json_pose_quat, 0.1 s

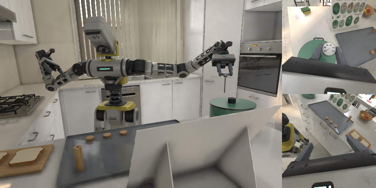R 260 -256 308, 33 76 -56, 91 -11 40, 110. L 238 730 294, 77 3 -64, 4 -100 0, 42. Base. Camera 1267 540 430, -94 -24 -23, -24 97 -4
{"right": {"position": [0.260, -0.256, 0.308], "rotation": [0.153, -0.596, -0.650, -0.445], "gripper": 0.110}, "left": {"position": [0.238, 0.730, 0.294], "rotation": [0.009, -0.905, -0.019, -0.424], "gripper": 0.042}, "base": [0.000, 0.000, 0.000]}

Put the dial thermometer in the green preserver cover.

{"left": {"position": [0.237, 0.741, 0.294], "gripper": 0.032}}
